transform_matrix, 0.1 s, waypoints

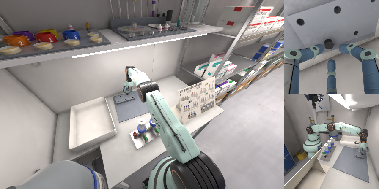R 749 -48 80, 19 15 -97, 76 60 24, 34, tips 0 -25 146, 21 13 146, -22 12 147. Base. Camera 40 170 724, 63 -35 -69, -48 -87 0
matrix: -0.617 0.764 0.190 0.749 0.787 0.598 0.151 -0.048 0.001 0.243 -0.970 0.080; gripper: 0.034; thumb: 0.000 -0.025 0.146; index: 0.021 0.013 0.146; middle: -0.022 0.012 0.147
base: 0.000 0.000 0.000

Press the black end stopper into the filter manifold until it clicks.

matrix: -0.616 0.764 0.192 0.749 0.788 0.598 0.150 -0.048 0.000 0.244 -0.970 0.060; gripper: 0.033; index: 0.022 0.013 0.146; middle: -0.022 0.012 0.146
base: 0.001 0.000 0.000
